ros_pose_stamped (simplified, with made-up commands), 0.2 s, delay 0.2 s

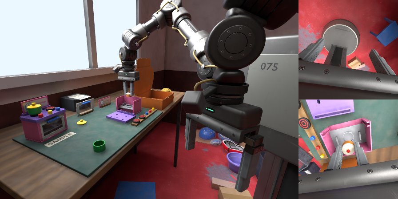R 260 -657 917, 0 0 -100, 59 -81 0, 29. L 314 -38 931, 0 0 -100, 0 -100 0, 110. Camera 537 125 1122, -44 -85 -28, -89 46 2
right_pose: {position: {x: 0.2599, y: -0.6565, z: 0.9170}, orientation: {x: 0.951, y: 0.311, z: -0.001, w: 0.000}}
right_gripper: {position: 0.0291}
left_pose: {position: {x: 0.3143, y: -0.0385, z: 0.9309}, orientation: {x: -1.000, y: 0.000, z: 0.000, w: 0.000}}
left_gripper: {position: 0.1100}

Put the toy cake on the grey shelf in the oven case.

right_pose: {position: {x: 0.2600, y: -0.6566, z: 0.8696}, orientation: {x: 0.951, y: 0.310, z: -0.001, w: 0.000}}
right_gripper: {position: 0.0263}
left_pose: {position: {x: 0.3145, y: -0.0385, z: 0.9308}, orientation: {x: -1.000, y: 0.000, z: 0.000, w: 0.000}}
